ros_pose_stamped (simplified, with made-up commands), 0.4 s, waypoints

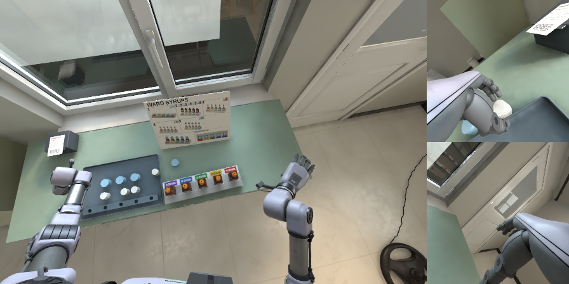R 390 -304 245, 37 -38 -85, 75 -42 52, 96, tips 15 -12 123, 26 105 124, 5 106 125, -16 106 122, -40 102 103. L 244 741 36, 0 -1 -100, 33 -94 1, 47, tips 15 -16 125, 23 -78 125, 5 -78 126, -11 -40 66, -27 -38 59. Base. Camera 216 6 916, 36 4 -93, 10 -99 0
right_pose: {position: {x: 0.3899, y: -0.3040, z: 0.2445}, orientation: {x: 0.838, y: 0.469, z: 0.070, w: 0.269}}
right_gripper: {position: 0.0960}
right_thumb: {thumb_x: 0.0150, thumb_y: -0.0121, thumb_z: 0.1231}
right_index: {index_x: 0.0259, index_y: 0.1054, index_z: 0.1244}
right_middle: {middle_x: 0.0050, middle_y: 0.1063, middle_z: 0.1253}
right_ring: {ring_x: -0.0161, ring_y: 0.1062, ring_z: 0.1217}
right_little: {little_x: -0.0397, little_y: 0.1020, little_z: 0.1032}
left_pose: {position: {x: 0.2438, y: 0.7414, z: 0.0364}, orientation: {x: 0.986, y: 0.168, z: 0.000, w: 0.003}}
left_gripper: {position: 0.0470}
left_thumb: {thumb_x: 0.0153, thumb_y: -0.0160, thumb_z: 0.1246}
left_index: {index_x: 0.0233, index_y: -0.0781, index_z: 0.1253}
left_middle: {middle_x: 0.0050, middle_y: -0.0779, middle_z: 0.1256}
left_ring: {ring_x: -0.0113, ring_y: -0.0400, ring_z: 0.0659}
left_little: {little_x: -0.0270, little_y: -0.0376, little_z: 0.0591}
base: {forward: 0.0000, left: 0.0000, turn_left: 0.000}

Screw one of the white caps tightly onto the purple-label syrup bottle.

right_pose: {position: {x: 0.3898, y: -0.3039, z: 0.2444}, orientation: {x: 0.838, y: 0.469, z: 0.070, w: 0.268}}
right_thumb: {thumb_x: 0.0150, thumb_y: -0.0120, thumb_z: 0.1231}
left_pose: {position: {x: 0.2438, y: 0.7415, z: 0.0308}, orientation: {x: 0.986, y: 0.168, z: 0.001, w: -0.001}}
left_gripper: {position: 0.0458}
left_thumb: {thumb_x: 0.0153, thumb_y: -0.0184, thumb_z: 0.1246}
left_index: {index_x: 0.0233, index_y: -0.0767, index_z: 0.1253}
left_middle: {middle_x: 0.0050, middle_y: -0.0759, middle_z: 0.1256}
left_ring: {ring_x: -0.0115, ring_y: -0.0403, ring_z: 0.0651}
left_little: {little_x: -0.0273, little_y: -0.0377, little_z: 0.0589}
